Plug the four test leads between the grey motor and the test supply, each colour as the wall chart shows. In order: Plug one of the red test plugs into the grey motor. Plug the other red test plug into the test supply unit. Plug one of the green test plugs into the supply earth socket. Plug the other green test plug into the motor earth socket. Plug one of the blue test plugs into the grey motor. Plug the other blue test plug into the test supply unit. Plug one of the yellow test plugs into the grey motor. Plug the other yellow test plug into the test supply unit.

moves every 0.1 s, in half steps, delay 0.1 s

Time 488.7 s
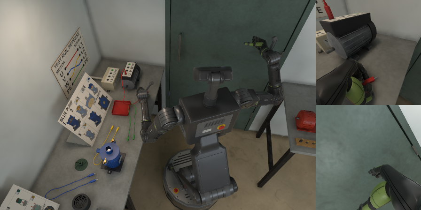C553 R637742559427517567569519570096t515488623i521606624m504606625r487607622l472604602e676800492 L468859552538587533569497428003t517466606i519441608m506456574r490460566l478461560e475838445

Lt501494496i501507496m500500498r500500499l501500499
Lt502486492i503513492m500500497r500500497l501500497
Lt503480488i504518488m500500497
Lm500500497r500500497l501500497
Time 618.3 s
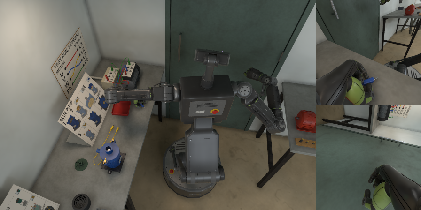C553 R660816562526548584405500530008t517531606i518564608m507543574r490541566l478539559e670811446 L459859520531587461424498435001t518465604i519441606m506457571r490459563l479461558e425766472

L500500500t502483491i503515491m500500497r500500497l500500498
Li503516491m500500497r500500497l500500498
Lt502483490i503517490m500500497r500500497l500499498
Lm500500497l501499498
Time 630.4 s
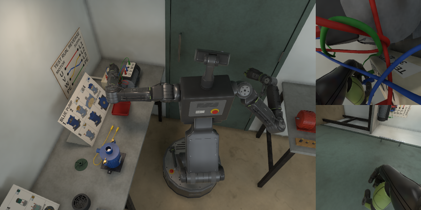C553 R660816562526548584405500530008t517531606i518564608m507543574r490541566l478539559e670811446 L393829588429546553440499420000t518462605i519442608m506455563r490457556l478458550e426771478

hold
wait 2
L500506500
L500512500
L500516500
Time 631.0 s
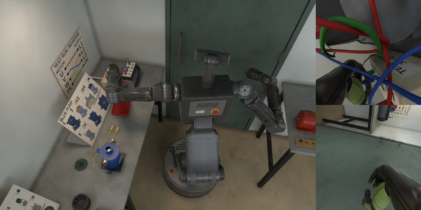C553 R660816562526548584405500530008t517531606i518564608m507543574r490541566l478539559e670811446 L393829588429546553440499420000t518462605i519442608m506455563r490457556l478458550e426771478

L500518500
L500518500
L500520500
L498522499
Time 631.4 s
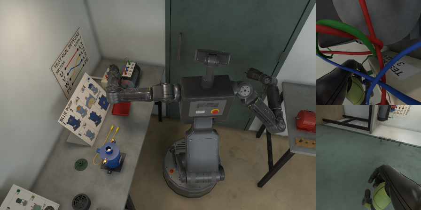C553 R660816562526548584405500530008t517531606i518564608m507543574r490541566l478539559e670811446 L393831588429545553440500420000t517462605i518442608m506455563r490457556l478458550e426773478

L497524501
L500526500
L500528500
L497524501
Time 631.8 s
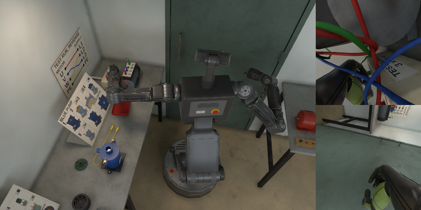C553 R660816562526548584405500530008t517531606i518564608m507543574r490541566l478539559e670811446 L393832588429545553440500420000t517462605i518441608m506455563r490457556l478458550e426774479

L498526499
hold
L500526500
hold
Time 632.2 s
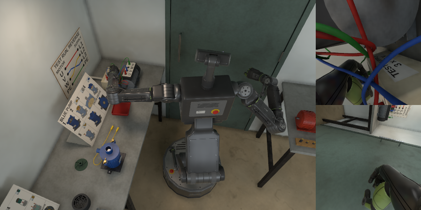C553 R661816562526548584405500530008t517531606i518564608m507543574r490541566l478539559e670811446 L393832588429545553440500420000t516462605i518441608m506455563r490457556l478458550e426774479

hold
L500514500
L500506500497500501500
L499504502499500502500t504488493i503514491m500501502r500501502l500501501
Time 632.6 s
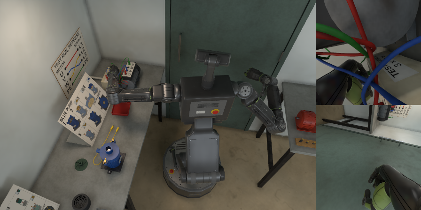C553 R660816562526548584405500530008t517531606i518564608m507543574r490541566l478539559e670811446 L393832588429546553440500420000t516462605i518441608m506455563r490457556l478458550e426773479

Lt502500500i500503497m500502507r500502506l501501503
Lt501508502i499495499m500500508r500503507l501503506
Lt501509503i499493500m500500505r500501507l501502507
Lt501509503i499494501m500500502
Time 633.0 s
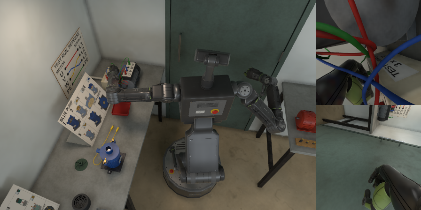C553 R660816562526548584405500530008t517531606i518564608m507543574r490541566l478539559e670811446 L393833588428545553440499420004t517467606i518438607m506456570r490460562l479461555e426773479

Lt501506500m500500502r500500502
Li500500501m500500503r500500502l500500501
Lt500502499i500501500m500500504r500500501
Lm500500504
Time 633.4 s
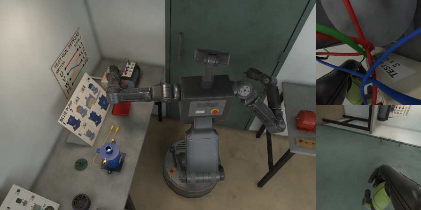C553 R660815562526548584405500530008t517531606i518564608m507543574r490541566l478539559e670811446 L393833588428545553440499420013t518473607i517434608m506456572r490460566l479462559e426773479

L503494499m500500504l500499501
L514482493t500500499
L526466486t500499500m499500502
L528442482t500498500m500500499
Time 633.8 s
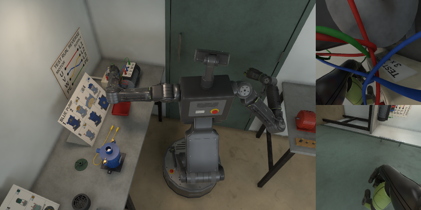C553 R660815562526548584405500530008t517531606i518564608m507543574r490541566l478539559e670811446 L395831587428545553440499420013t518474606i517435608m506457576r490460566l478461560e425769477

L525422485502496496500
L522428490507486490500t500499500m500500498
L522446490511478485500e503466484
L522452490512472484500t499499500e503476488
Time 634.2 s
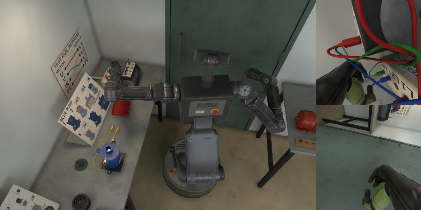C553 R660815562526548584405500530008t517531606i518564608m507543574r490541566l478539559e670811446 L400816583427547550446505416011t518472606i517435608m506457575r490460566l478461560e426758472

L522448490510470483500
L525450489509470486500
L527446490508468488500
L527446490508468488500
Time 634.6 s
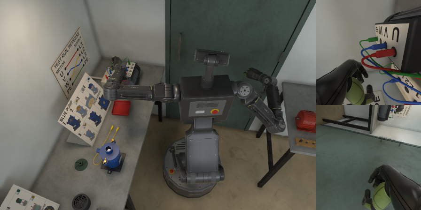C553 R660815562526548584405500530008t517531606i518564608m507543574r490541566l478539559e670811446 L404805580423552536468517407010t517471606i517435608m506457574r490460566l478461560e427753471

L527444490507468490500
L529438489506466492500
L530436487506466492500
L528438487506470492500
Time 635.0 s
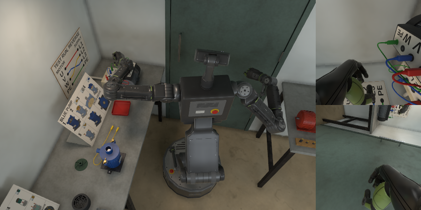C553 R660815562526548584405500530008t517531606i518564608m507543574r490541566l478539559e670811446 L411792577420557519494524403010t517471606i517435608m506457574r490460566l478461560e426757473

L526444486504476491500
L521454488504484491500
L515466491503490493500
L506482496
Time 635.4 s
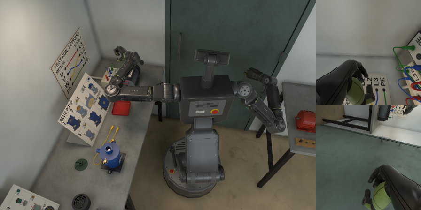C553 R660816562526548584405500530008t517531606i518564608m507543574r490541566l478539559e670811446 L416781574422562509510527404010t517471606i517435608m506457574r490460566l478461560e425766477

L500494500501498498500
hold
hold
L502498501 B500499500
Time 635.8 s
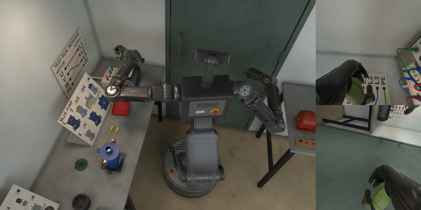C553 R660816562526548584405500530008t517531606i518564608m507543574r490541566l478539559e670811446 L416780574423563508512527405010t517471606i517435608m506457574r490460566l478461560e425767478

B498491501
B494476502
B490463502
B488457502
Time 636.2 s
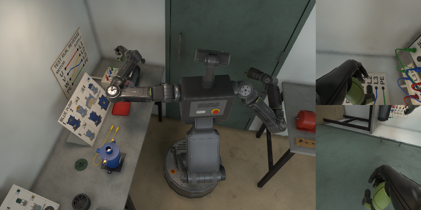C553 R665815562526548584404501529008t517531606i518564608m507543574r490541566l478539559e679812445 L421782572423564508513527405010t517471606i517435608m506457574r490460566l478461560e435768476

B489460503
B493472502
B497488501
hold
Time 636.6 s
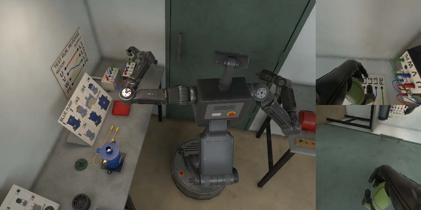C553 R684816558525548584404499529008t517531606i518564608m507543574r490541566l478539559e692811443 L440778567422562508513528405010t517471606i517435608m506457574r490460566l478461560e447767472

hold
hold
hold
hold
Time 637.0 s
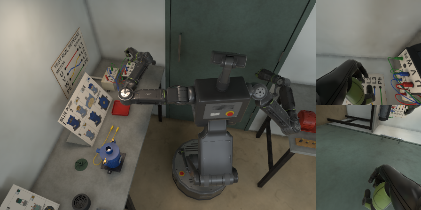C553 R680815559526548584404501529008t517531606i518564608m507543574r490541566l478539559e691811443 L436781568423563507513527405010t517471606i517435608m506457574r490460566l478461560e447767472

hold
hold
hold
hold
